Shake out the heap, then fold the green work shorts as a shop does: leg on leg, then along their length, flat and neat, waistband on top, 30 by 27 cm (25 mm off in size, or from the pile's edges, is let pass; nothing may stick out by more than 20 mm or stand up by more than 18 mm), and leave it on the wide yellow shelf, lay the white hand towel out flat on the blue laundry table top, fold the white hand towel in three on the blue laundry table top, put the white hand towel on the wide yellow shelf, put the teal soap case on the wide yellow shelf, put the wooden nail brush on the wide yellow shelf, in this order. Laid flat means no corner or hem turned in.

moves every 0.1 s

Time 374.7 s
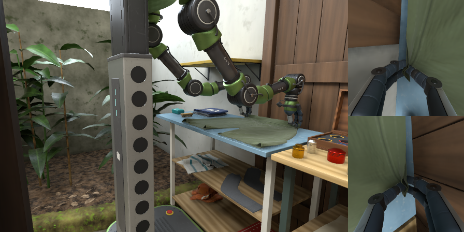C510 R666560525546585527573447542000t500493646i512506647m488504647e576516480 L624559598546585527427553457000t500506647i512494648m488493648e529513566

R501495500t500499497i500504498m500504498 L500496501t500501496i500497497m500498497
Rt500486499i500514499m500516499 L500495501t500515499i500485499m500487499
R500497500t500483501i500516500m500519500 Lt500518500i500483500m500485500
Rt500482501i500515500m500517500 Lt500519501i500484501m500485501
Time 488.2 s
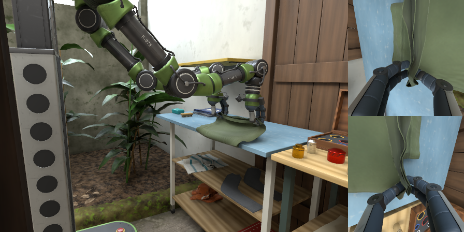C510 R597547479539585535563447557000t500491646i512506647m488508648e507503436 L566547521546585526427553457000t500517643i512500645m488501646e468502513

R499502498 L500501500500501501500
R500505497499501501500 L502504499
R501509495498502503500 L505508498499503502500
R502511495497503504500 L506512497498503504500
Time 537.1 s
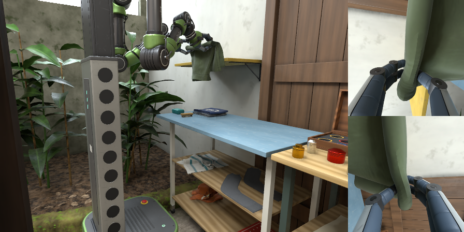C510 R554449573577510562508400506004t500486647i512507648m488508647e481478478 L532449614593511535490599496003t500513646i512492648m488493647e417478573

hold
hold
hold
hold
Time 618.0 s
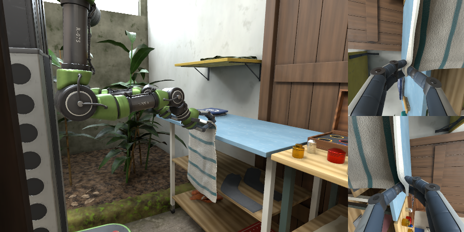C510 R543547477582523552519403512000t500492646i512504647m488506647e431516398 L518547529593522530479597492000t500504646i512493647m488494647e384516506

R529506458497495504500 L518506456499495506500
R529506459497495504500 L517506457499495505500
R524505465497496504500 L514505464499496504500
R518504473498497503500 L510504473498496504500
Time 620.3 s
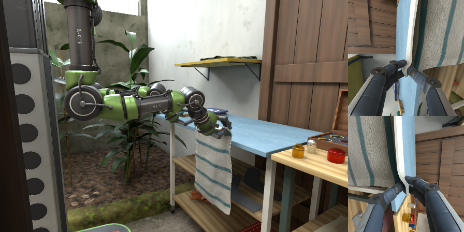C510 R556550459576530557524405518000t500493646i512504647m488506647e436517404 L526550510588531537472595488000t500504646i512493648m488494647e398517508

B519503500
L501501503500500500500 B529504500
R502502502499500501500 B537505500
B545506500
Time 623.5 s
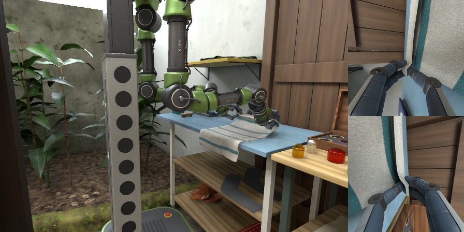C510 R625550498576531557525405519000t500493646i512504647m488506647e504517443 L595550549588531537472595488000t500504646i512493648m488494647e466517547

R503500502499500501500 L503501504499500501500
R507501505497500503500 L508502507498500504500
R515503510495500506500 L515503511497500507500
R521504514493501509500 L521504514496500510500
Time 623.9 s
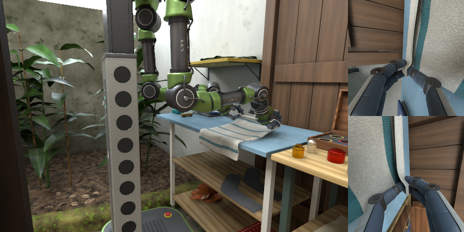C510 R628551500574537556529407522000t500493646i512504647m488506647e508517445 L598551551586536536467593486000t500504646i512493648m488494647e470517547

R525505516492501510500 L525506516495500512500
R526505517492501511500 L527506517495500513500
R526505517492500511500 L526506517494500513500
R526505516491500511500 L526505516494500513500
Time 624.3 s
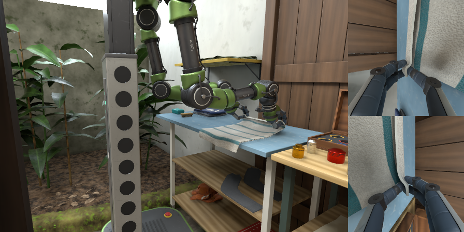C510 R636554505570550552540413529000t500493646i512504647m488506647e524515451 L607554556580549534454587481000t500504646i512493648m488494647e484515546

R525505515491500511500 L525504515494499514500
R524504515490500512500 L524504515494499514500t500473483
R523504515490500512500 L523504515494500514500
R523503514490500513500 L522505514494500514500
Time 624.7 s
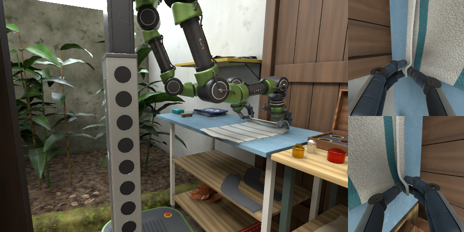C510 R646556511560566545553425540000t500493646i512504647m488506647e540510458 L617556562569566529439575474000t500504646i512493648m488494647e500511548

R522504513491500513500 L522504514494500514500
R522503513491500512500 L522504514494500514500
R519503511492500510500 L519503512495500513500
R515502509493500508500 L514502509496500510500
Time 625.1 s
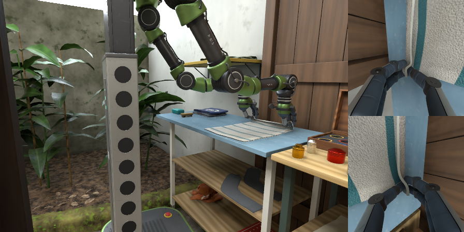C510 R653558516550578537562438547000t500493646i512504647m488506647e556501466 L624558566557578524428562469000t500504646i512493648m488495647e517503551

R508501505496500506500 L507500506497500506500
L502499503
L499499501500500501500
hold
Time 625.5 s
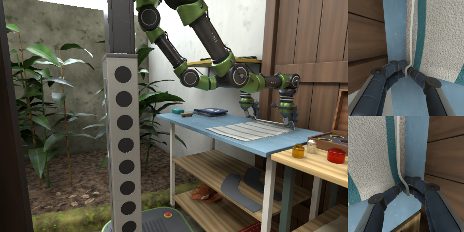C510 R655559517547581535565441549000t500493646i512504647m488506647e561497469 L626559567554581522425559468000t500504646i512493648m488495647e522499552

R499499499
hold
hold
R499498500499500500500 L500498500500499500500
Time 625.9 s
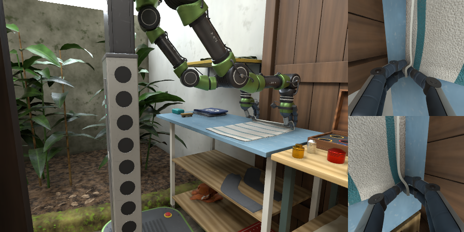C510 R655559517547581535565442549000t500493646i512504647m488506647e562497469 L626559567554581523425558468000t500504646i512493648m488495647e522499552

R499497500t500520489i500486492m500486492 L501497500500499501500t500480488i500515492m500514492
Rt500502496i500502497m500501497 Lt500499496i500500497m500499497
R499498500t500486499i500516499m500515499 Lt500516499i500488499m500487499
Rt500482500i500518500m500517500 Lt500517499i500484499m500482500
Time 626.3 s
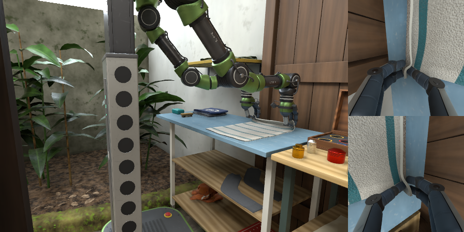C510 R655558517546582535565442549007t500488644i512511646m488512646e562496470 L626558567553582523425558468004t500510645i512489646m488489645e524498552

Rt500481501i500518500m500517500 Lt500522500i500482500m500481501
R499499500t500491501i500509501m500509501 Lt500511501i500490501m500490501
Rt500498500i500503500m500503500 Lt500505501i500497501m500497501
Lt500499500m500501500
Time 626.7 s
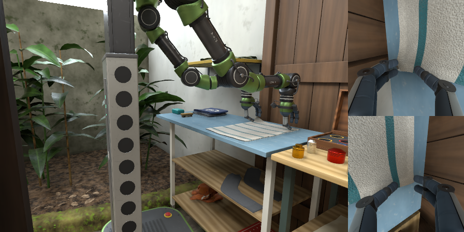C510 R655558517546581535565442549032t500475645i512524647m488524647e562496470 L626558567553582523425558468032t500525646i512476647m488476647e523498552

Rt500501500i500499500m500499500 Lt500499500
Lt500499500
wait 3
R502497502 L502497502
R505495504 L505495504500500499500
R508490506 L508489505
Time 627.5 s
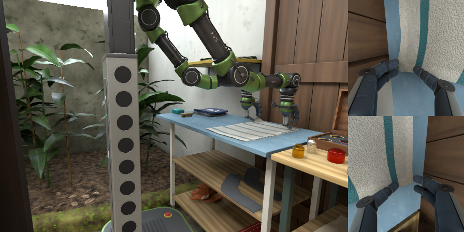C510 R656558517547581535565442549031t500476645i512523647m488523647e563495470 L627558568553582523425558468030t500524646i512477647m488477647e524497552

R508485507501499499500 L508485506500500498500
R507481506502499498500 L507480505501500497500
R505478504502499497500 L504479504502500496500
R503477502503500496500 L502477502502500496500
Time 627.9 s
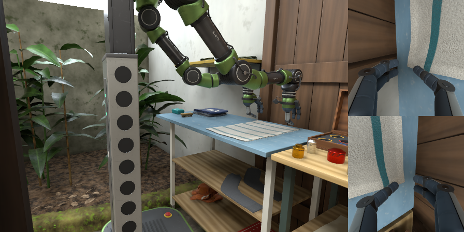C510 R659552519548580536564440549031t500476645i512523647m488523647e565494471 L630552569555580524427560468030t500524646i512477647m488477647e525496553

R501478501503500496500 L501478501502500496500
R500481500 L501481500501500497500
R499485500501500498500 L500485500501500498500
R499491500
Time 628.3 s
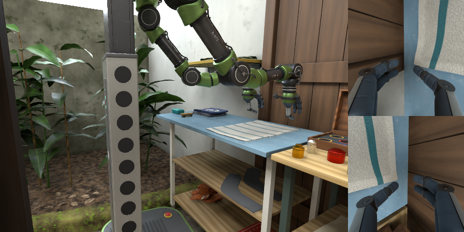C510 R660545520550577538561437547031t500476645i512523647m488523647e564495470 L631545570558577525429564470030t500524646i512477647m488477647e524497553

L499495500
L499498500500500499500
hold
hold
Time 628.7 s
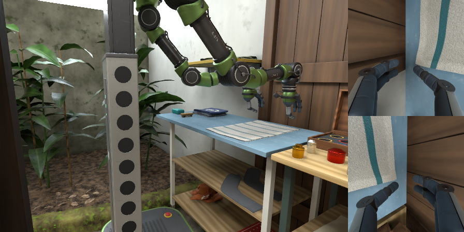C510 R660544520551577539561436547031t500476645i512523647m488523647e563495470 L631544570559577525430564470030t500524646i512477647m488477647e524498553

hold
hold
B498500500
B490499500
B479497500
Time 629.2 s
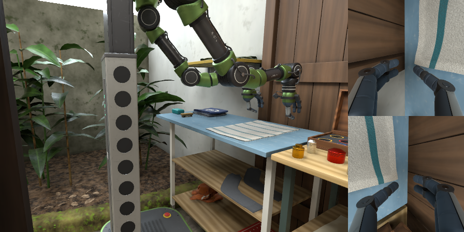C510 R658545519551577538561437547031t500476645i512523647m488523647e562495470 L629545569559577525430564470030t500524646i512477647m488477647e523498552

B467496500
B458494500
B449493500
B442492500
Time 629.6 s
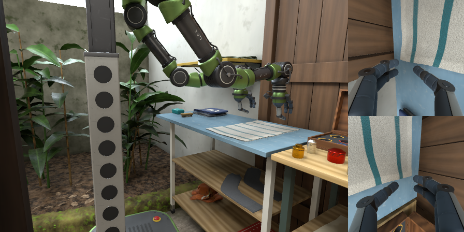C510 R640544509551577539561436547031t500476645i512523647m488523647e546496461 L611544559559576525430564470030t500524646i512477647m488477647e507498543

B437492500
B435492500
B434492500
B435492500
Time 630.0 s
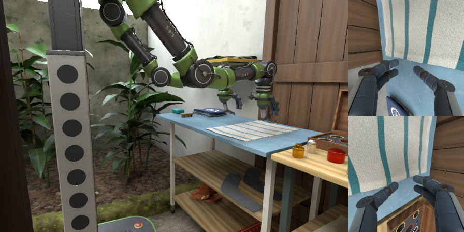C510 R619544497551577539561436547031t500476645i512523647m488523647e522495447 L590544547559576525430564470030t500524646i512477647m488477647e483498530

B437492500
B442492500
B448493500
B457495500
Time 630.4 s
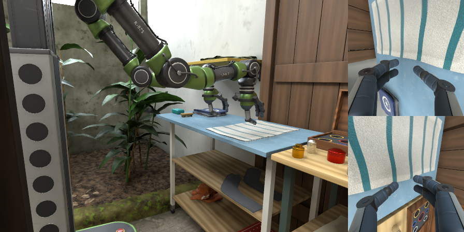C510 R594544483551577539561436547031t500476645i512523647m488523647e501495435 L565544533559576525430565470030t500524646i512477647m488477647e461497517

B466496500
B476497500
B487498500
hold
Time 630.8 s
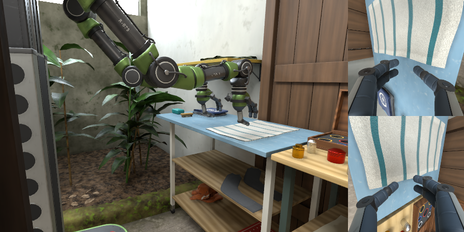C510 R587544479551577539561436547031t500476645i512523647m488523647e491495429 L558544529559576525430565470030t500524646i512477647m488477647e452497512

hold
hold
hold
hold
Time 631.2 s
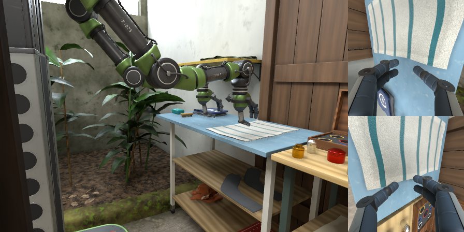C510 R587545479551577538561436547031t500476645i512523647m488523647e491495429 L559544529559577525430564470030t500524646i512477647m488477647e452498512

hold
hold
hold
hold
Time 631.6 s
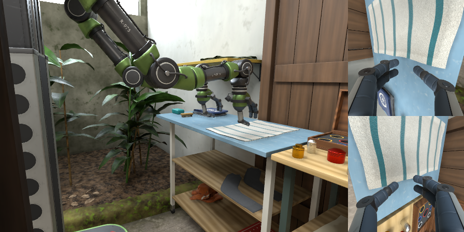C510 R587544479551577539561436547031t500476645i512523647m488523647e491495429 L558544529559576525430564470030t500524646i512477647m488477647e451498512

hold
hold
hold
R492500495502500497500t500491500i500509500m500509500 L492500495502500496500t500508500i500492500m500492500
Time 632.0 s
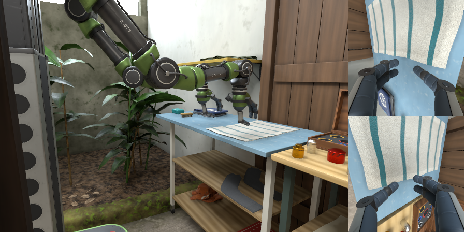C510 R587544479551577539561436547031t500476645i512523647m488523647e491495429 L558544529559576525430564470030t500524646i512477647m488477647e451498512

R486502489505500493500t500490500i500510500m500510500 L485503490503500492500t500510500i500490500m500490500
R476506481509500489500 L475507482506500487500
R470508476512500485500 L469508478507500483500
R466511474513500483500 L465511476509500481500
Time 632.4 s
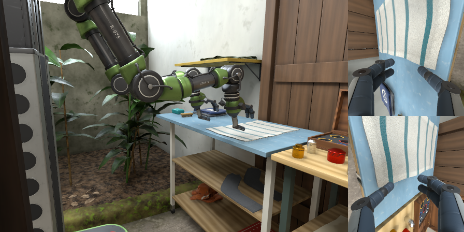C510 R579547473561565546551424539050t500466645i512533647m488533647e478505422 L550546523571564530441577475049t500534646i512467647m488467647e438506508

R466513476514500482500 L466513477509500480500
R468515479514500482500 L467516480509500479500
R469518482514500482500 L469519482509500479500
R470522483514500481500 L469523483509500479500
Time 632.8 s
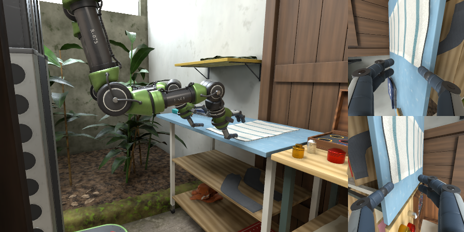C510 R569552465572542555533409525050t500466645i512533647m488533647e455514411 L539552516584541536462591484050t500534646i512467647m488467647e416514505

R470525483514500481500 L470525484509500479500
R474526485514500482500 L474526486509500479500
R481526489514501482500 L481527489509501479500
R494531497514501482500 L493531496509501480500
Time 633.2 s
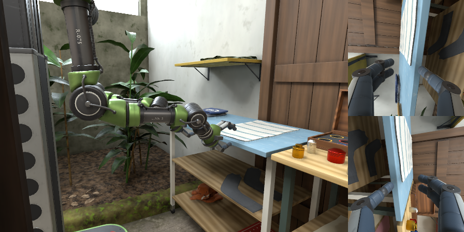C510 R561559461578518560515402511050t500466645i512533647m488533647e439517405 L532559512590518540484598493050t500534646i512467647m488467647e401516505

R507535504513501483500 L506535503508501481500
R522528511509501487500 L520528510505501486500
R533516517505501492500 L530517516503501491500
R539505522 L537506521
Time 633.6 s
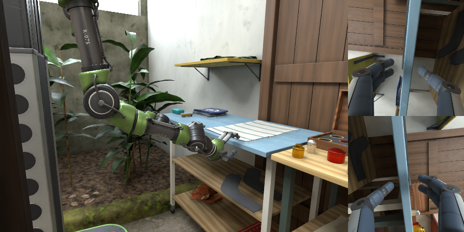C510 R569569465580497560497400498050t500466645i512533647m488533647e447516407 L539569515592497539503600501050t500534646i512467647m488467647e408516504

R540501523 L538501523
R534499520 L533499520
R526499516 L525499516
R514499509 L514499509
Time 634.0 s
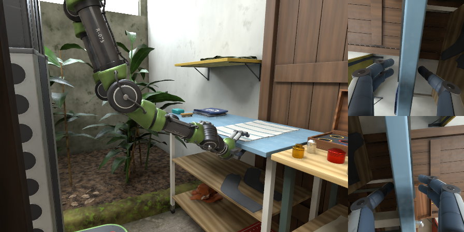C510 R580570472580496560497400498050t500466645i512533647m488533647e462513413 L550570522592496539503600501050t500534646i512467647m488467647e421513504

hold
hold
L499498500
R499499500
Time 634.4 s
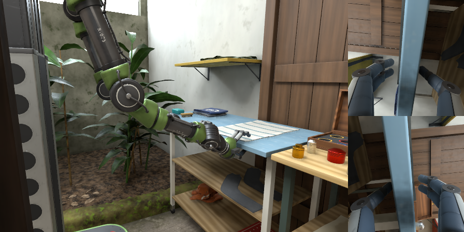C510 R581569472580496560497400498050t500466645i512533647m488533647e464512414 L551569523592496539503600501050t500534646i512467647m488467647e423512505

hold
L500500500
R499500500 L500501500
R499501500 L499501500
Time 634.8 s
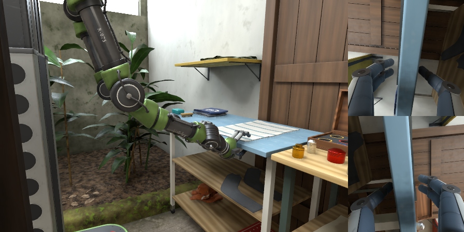C510 R581570473580497560497400498050t500466645i512533647m488533647e465512414 L551570523592497539503600501050t500534646i512467647m488467647e424512505

R499501500 L499501500
R499501500 L499501500
R499501500 L499502500
R499501500
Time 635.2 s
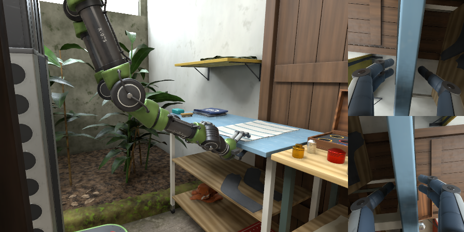C510 R581571473580497560497400498050t500466645i512533647m488533647e465512414 L551571523592497539503600501050t500534646i512467647m488467647e424512505

R500501500 L499501500
R500501500 L499501500
R499501500 L499502500
R499501500
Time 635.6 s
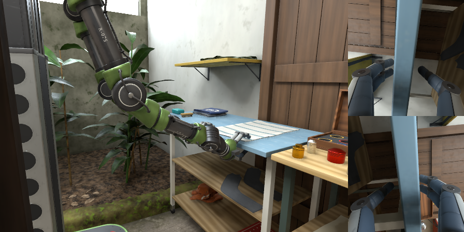C510 R581571473580497560497400498050t500466645i512533647m488533647e466511414 L551571523592496539503600501050t500534646i512467647m488467647e425512505

R499501500 L499501500
R499501500 L500501500
R499501500 L500502500
R499501500
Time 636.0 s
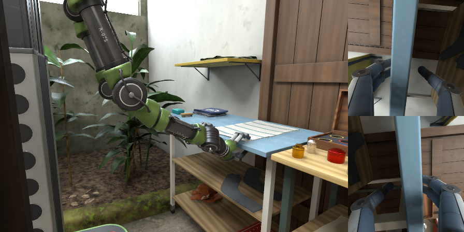C510 R581572473580497560497400498050t500466645i512533647m488533647e466511414 L551572523592497539503600501050t500534646i512467647m488467647e425511505

R499501500 L499501500
R499501500 L499501500
R499501500 L499501500
R499501500 L499501500
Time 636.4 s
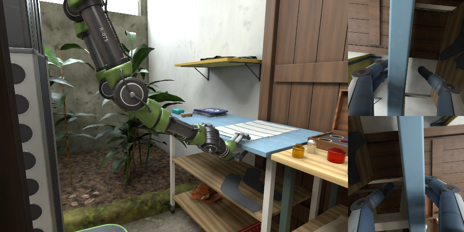C510 R581573473580496560497400498051t500466645i512533647m488533647e467511415 L551573523592497539503600501050t500534646i512467647m488467647e426511505

R499502500 L499501500
L499502500
R499502501i500499500m500499500 Li500501499
Ri500498500 L499502501m500501500
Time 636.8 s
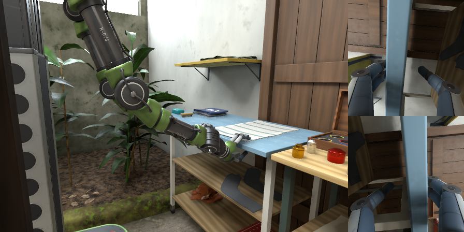C510 R581573473580496560497400498052t500466645i512535647m488535647e468511415 L551573523592496539503600501051t500534646i512465647m488466647e427511504

R499502500m500498500 L499502501
R499499500i500497500m500497500 L499499500i500503499m500502500
Ri500496500 Lm500503500
Rm500496499 Li500504500m500504500
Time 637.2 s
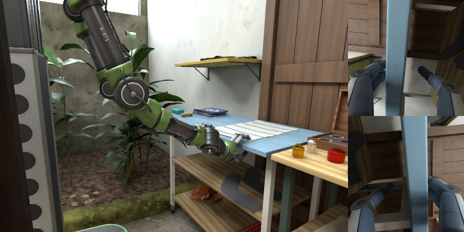C510 R581573473580496560497400498052t500466645i512535647m488535647e468511415 L551573523592496539503600501051t500534646i512465646m488466647e427511504

Ri500495499m500496499 Li500504500
hold
Ri500495499m500496500
R497500499m500496500 L498500500m500503499
R494501497 L494501498i500504499
R491502496 L491502496
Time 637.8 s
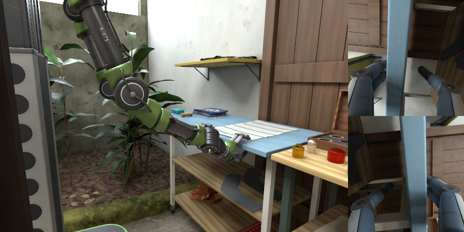C510 R581573472580496560497400498051t500466645i512534647m488534647e467511415 L551573523592496539503600501051t500534646i512466647m488466647e426511504

R489502494i500495499 L489502495
R487502493m500496499 L488501495m500504500
R487501493i500494499m500495499 L488501494i500505500
R487501493 L488501494i500506500
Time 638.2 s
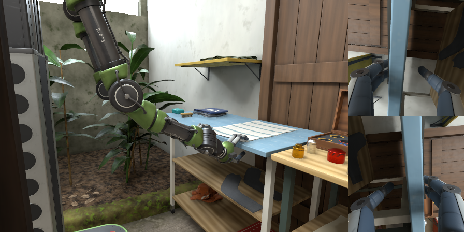C510 R578573471580496560497400498052t500466645i512534647m488534647e463512413 L548573521592496539503600501052t500534646i512465647m488465647e422512504

R487501493 L488501494m500505499
R487501493i500493499m500494499 L488501494i500506499m500505499
R486501494 L488501494i500507499m500506499
R486501494 L488501494
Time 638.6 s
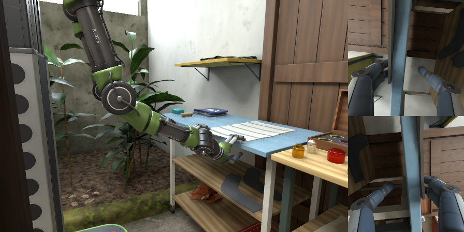C510 R574573468580496560497400498051t500466645i512534647m488533647e458514411 L544573519592496539503600501051t500534646i512466647m488466647e419514504

R486502493i500493499 L488501494m500506499
R487501493 L488501494
R487500493 L488500494i500507498
R488499494 L488499494i500507498
